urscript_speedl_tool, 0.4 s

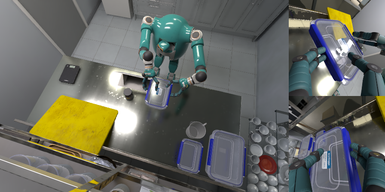R 13 991 433, 8 63 -78, -85 45 28, 68, tips 0 -43 145, 12 42 147, -12 42 146. L 153 1001 421, -83 53 -18, -50 -53 68, 56, tips 0 37 145, 12 -36 147, -12 -36 147. Base. Camera 2246, -3 93 35, 100 4 0

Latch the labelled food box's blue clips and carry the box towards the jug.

speedl(in_tool([0.000, 0.000, 0.000, 0.00, 0.00, 0.00]), a=5) # right
rq_move(148) # right
set_thumb([0.000, 0.000, 0.000]) # right
set_index([0.000, 0.000, 0.000]) # right
set_middle([0.000, 0.003, 0.004]) # right
speedl(in_tool([0.000, 0.000, 0.000, 0.00, 0.00, 0.00]), a=5) # left
rq_move(173) # left
set_thumb([0.000, 0.000, 0.000]) # left
set_index([0.000, 0.000, 0.000]) # left
set_middle([0.000, 0.000, 0.000]) # left
set_base([-0.002, 0.119, -0.010])
